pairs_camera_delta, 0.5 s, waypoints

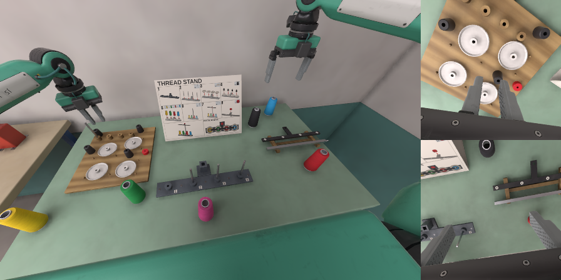R 261 -223 499, 0 67 74, 99 -12 11, 110. L -448 -81 556, 1 67 74, 85 -40 35, 24. Base. Camera 1322, 0 -67 -74

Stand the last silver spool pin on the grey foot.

R: position x=+0 y=+0 z=+0 | L: position x=-136 y=-15 z=+80 rotation rx=+0.1 ry=-5.4 rz=-5.9
